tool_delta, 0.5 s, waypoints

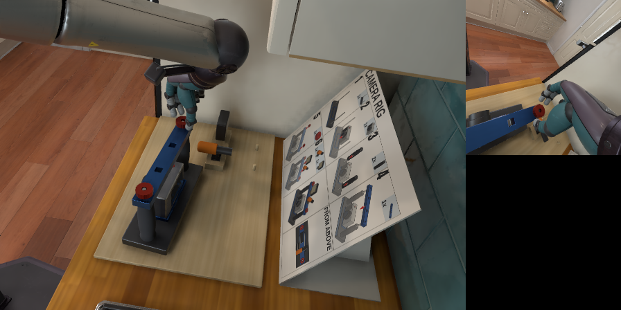R -53 468 611, 2 100 1, -51 1 86, 38, tips 15 20 124, 24 73 125, 6 74 125, -10 40 66, -22 40 59. Camera 643, 7 68 73, 99 -10 0

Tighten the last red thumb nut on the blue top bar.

R501501507498502430499t500500500m500499500r500500500l500500500
